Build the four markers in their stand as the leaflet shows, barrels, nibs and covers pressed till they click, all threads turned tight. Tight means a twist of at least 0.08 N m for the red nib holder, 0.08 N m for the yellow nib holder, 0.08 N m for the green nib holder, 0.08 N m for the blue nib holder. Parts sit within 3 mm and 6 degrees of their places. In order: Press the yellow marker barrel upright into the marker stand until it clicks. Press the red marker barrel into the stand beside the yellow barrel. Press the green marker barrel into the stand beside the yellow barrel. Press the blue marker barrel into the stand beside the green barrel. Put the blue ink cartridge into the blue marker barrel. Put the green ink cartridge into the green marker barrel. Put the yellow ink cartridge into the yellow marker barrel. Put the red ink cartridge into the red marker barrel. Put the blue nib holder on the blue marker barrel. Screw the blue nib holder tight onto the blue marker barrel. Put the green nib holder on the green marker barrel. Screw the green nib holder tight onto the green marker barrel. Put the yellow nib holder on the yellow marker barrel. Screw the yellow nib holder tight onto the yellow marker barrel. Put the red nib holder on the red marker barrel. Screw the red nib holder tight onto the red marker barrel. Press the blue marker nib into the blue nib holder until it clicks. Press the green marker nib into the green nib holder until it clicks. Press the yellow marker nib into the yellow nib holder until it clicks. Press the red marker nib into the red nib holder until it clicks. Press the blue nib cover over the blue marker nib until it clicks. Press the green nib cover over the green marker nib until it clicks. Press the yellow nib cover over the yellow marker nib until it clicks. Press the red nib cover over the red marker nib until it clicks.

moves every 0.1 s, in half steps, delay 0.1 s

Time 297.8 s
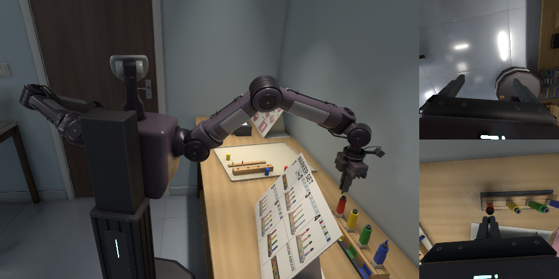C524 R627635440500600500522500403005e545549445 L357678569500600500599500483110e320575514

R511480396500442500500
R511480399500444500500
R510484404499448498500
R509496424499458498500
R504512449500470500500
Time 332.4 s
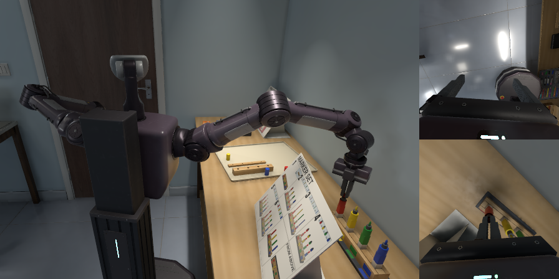C524 R628642445500600500575500434005e551559439 L357678569500600500599500483110e320575514

hold
R499502498498500501513
R496502498
hold
hold
R499498498
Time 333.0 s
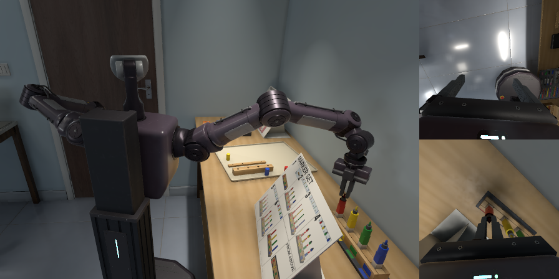C524 R628642445500600500575500434017e551559440 L357678569500600500599500483110e320575514

R499490498
R497480500
R497470508
R498462523500498500500
R499474548500494500500
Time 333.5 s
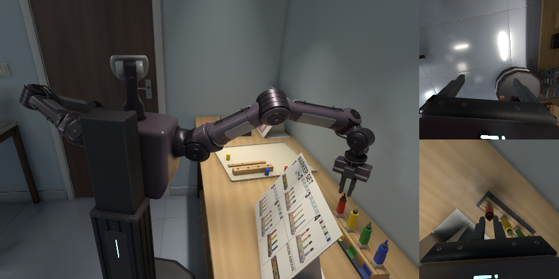C524 R628638447500600500575500434018e550556442 L357678569500600500599500483110e320575514

R498494575500492500518
R497510592500492500500
R494514597502490499500
R487518598502486499500
R480518596500484500500
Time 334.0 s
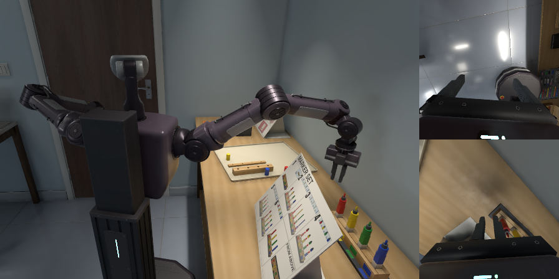C524 R628637467500600499580500440021e552556449 L357678569500600500599500483110e320575514

R470518594501484502500
R460518592503482500500
R451518587502480499500
R444518582502478499500
R436518579500476500500e502502509
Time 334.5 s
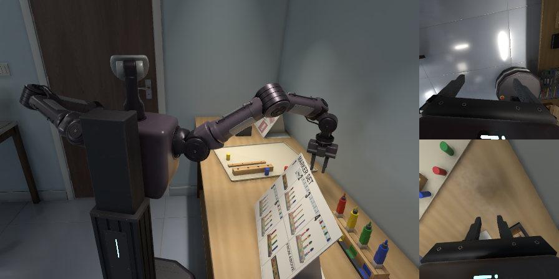C524 R618644496500600500590500456036e553556456 L357678569500600500599500483110e320575514

R429518571500474500500e502502506
R425518567501474502500e498498507
R421518565501474502500
R420518563501474502500
R421518562502474499500
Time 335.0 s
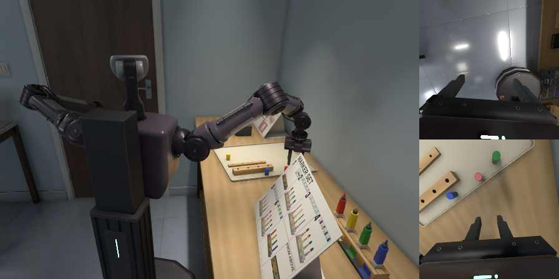C524 R598649515500600499598500479036e552555459 L357678569500600500599500483110e320575514

R423518561500474500500
R426518558501476502500
R442524547501482502500
R459528532501486502500
R477528517
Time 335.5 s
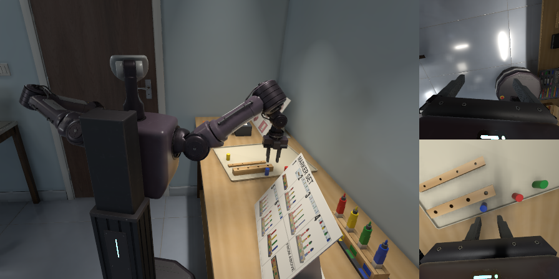C524 R579656531500600499600500500036e553556466 L357678569500600500599500483110e319575514

R491526505
R497522497502498499500
R500516497
R499510498500500500500
R499504498
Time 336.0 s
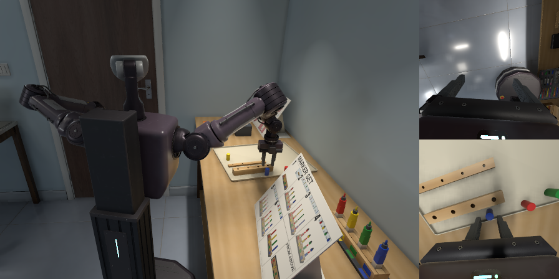C524 R578662532500600500600500503036e554559468 L357678569500600500599500483110e319575514

hold
R500500497
hold
hold
hold
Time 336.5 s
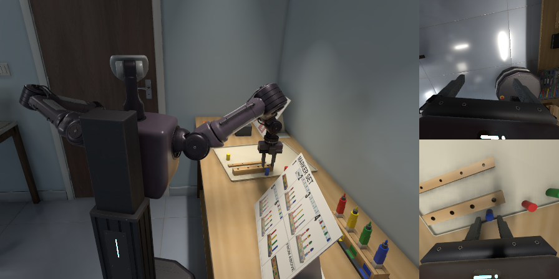C524 R578663532500600500600500503036e554559468 L357678569500600500599500483110e319575514

hold
hold
R500498497
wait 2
R500510497
R500522497
R500528497
R502528499
R500522500
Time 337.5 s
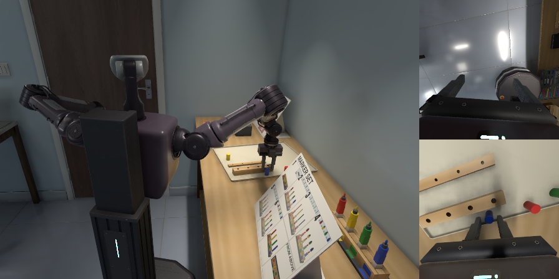C524 R578668532500600500600500503036e556561469 L357678569500600500599500483110e319575514

R499512498
R499504498
hold
hold
R499498498500500500476
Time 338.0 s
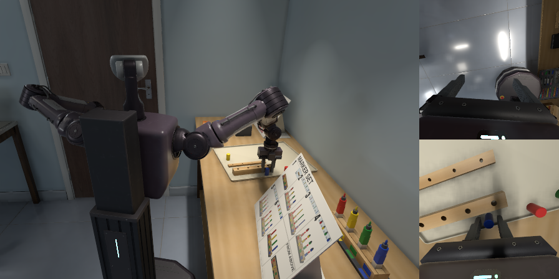C524 R578670532500600500600500503036e557562470 L357678569500600500599500483110e319575514

hold
hold
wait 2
R500498497
hold
R500490497
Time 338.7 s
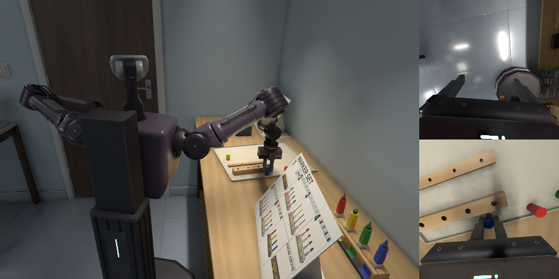C524 R578670532500600500600500503021e556562470 L357678569500600500599500483110e319575514

R500478497
R503460492
R511448485
R526444472
R540446461
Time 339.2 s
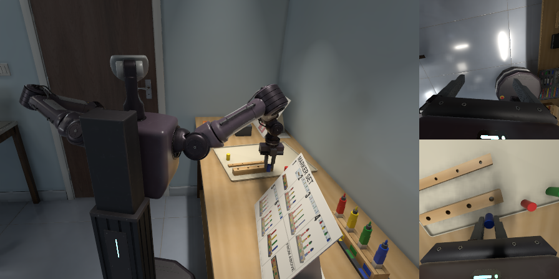C524 R579663531500600500600500503021e555559467 L357678569500600500599500483110e319575514

R552452450
R561456440500500500500
R567460434
R571462432
R572462430
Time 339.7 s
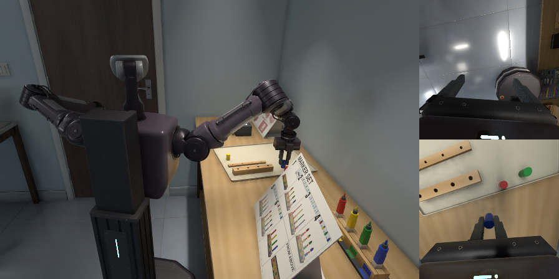C524 R594650517500600500600500503021e551554458 L357678569500600500599500483110e319575514

R569462430500502500500
R565462426
R560464420499502498500
R555468413499506498500
R550470410500508500500
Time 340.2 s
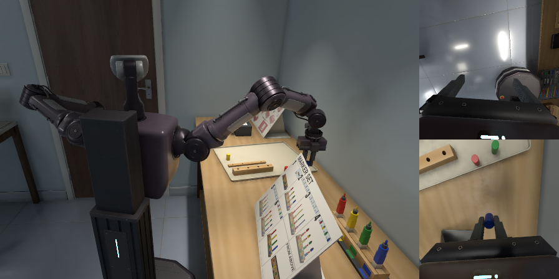C524 R615639494500600500600500501021e548551455 L357678569500600500599500483110e319575514

R543474405500508500500
R535476402499508498500
R526480398499510498500
R519482397500512500500
R514484396500514500500
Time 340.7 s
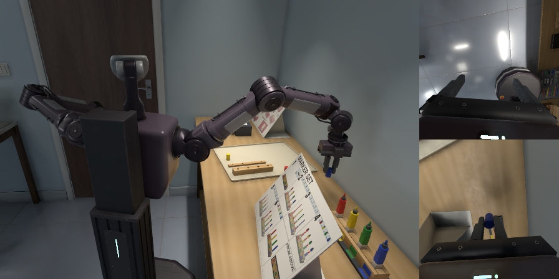C524 R624633471500600500600500493021e547550451 L357678569500600500599500483110e320575514

R510486394500516500500
R507488394498516501500
R507488394497514500500
R507488394499514498500
R507488394500514500500
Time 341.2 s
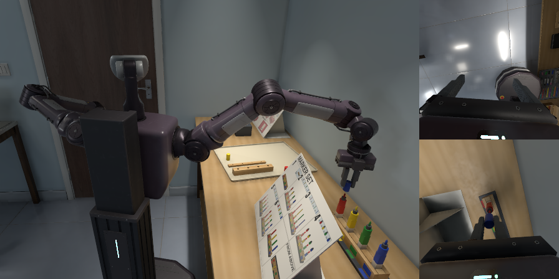C524 R628630442500600500598500479021e547552445 L357678569500600500599500483110e320575514

R507488394500514500500
R507488394499516498500e521532485
R507488394499516498500e525540484
R507490394500514500500e527544485
R507490397500514500500
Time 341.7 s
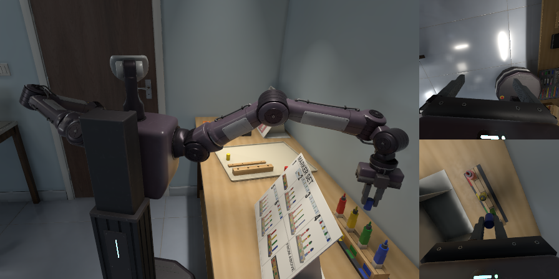C524 R630627413500600501594500465021e551559440 L357678569500600500599500483110e320575514

R507494404499514498500
R504504425497510500500
R501516449498506501500
R499522474
R499524493
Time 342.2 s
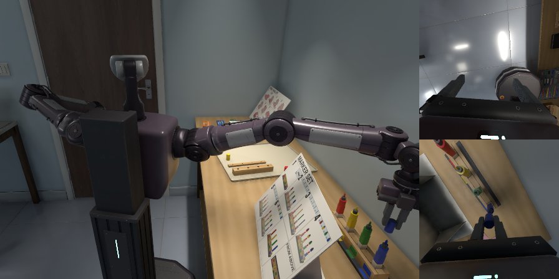C524 R632628390499600501590501456021e557574433 L357678569500600500599500483110e320575514

R499520498
R497514500
R497510497
R497504497
hold
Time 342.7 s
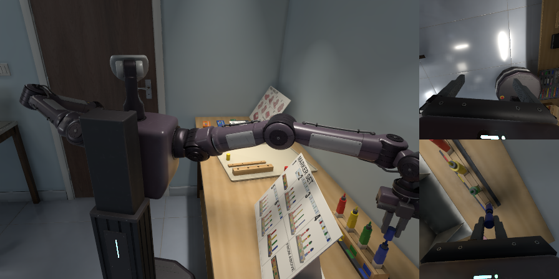C524 R632633390499600500590501456021e557574433 L357678569500600500599500483110e320575514

R499498498
hold
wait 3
R497498500
hold
R496498498
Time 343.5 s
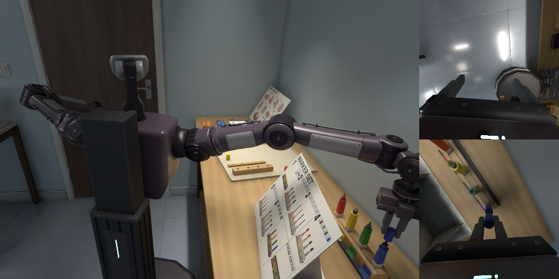C524 R632633390499600500590501456021e557574433 L357678569500600500599500483110e320575514

hold
hold
hold
R499502498
R497506497500500497500
R497508497
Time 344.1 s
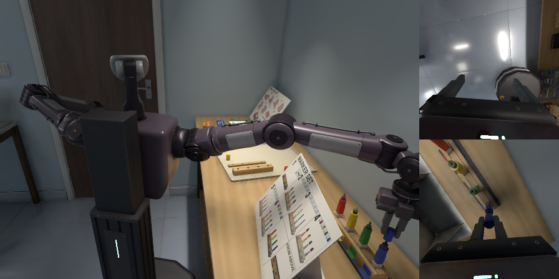C524 R632634390499600500590501456021e556573432 L357678569500600500599500483110e320575514

R497508497500500500500
R499508498
R499506498
hold
hold
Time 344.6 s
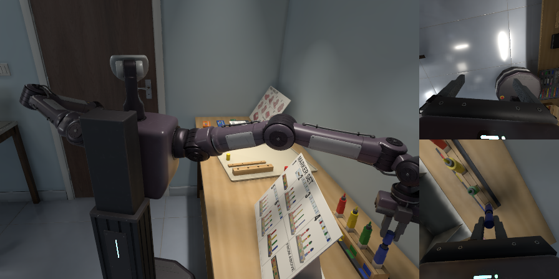C524 R632636389500600500590500456021e556574432 L357678569500600500599500483110e320575514

R497498500
hold
hold
R499502498
R497504500
R497506500
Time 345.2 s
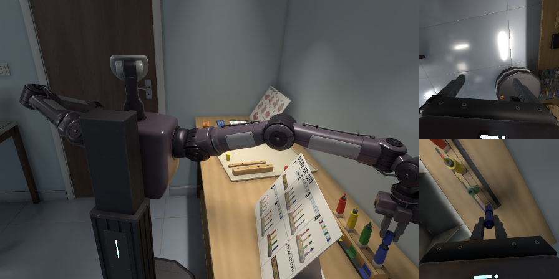C524 R631637390500600500590500456021e556574432 L357678569500600500599500483110e320575514

R499506498
R499510498
R499510498
R496510498
R496508498
